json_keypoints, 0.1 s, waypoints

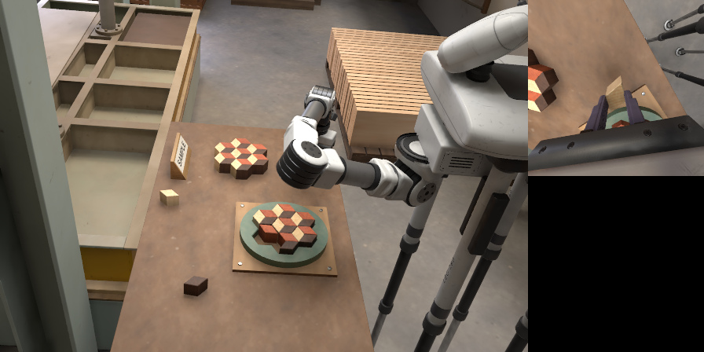R 473 -217 125, 0 0 -100, -92 39 0, 30. Base. Camera 683 1073 1020, -4 -80 -59, -100 -1 9
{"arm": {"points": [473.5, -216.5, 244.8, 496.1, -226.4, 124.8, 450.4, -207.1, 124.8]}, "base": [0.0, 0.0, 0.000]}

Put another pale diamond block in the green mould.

{"arm": {"points": [535.9, -78.2, 245.2, 545.6, -77.0, 125.2, 525.6, -78.3, 125.3]}, "base": [-0.7, -0.5, 0.001]}
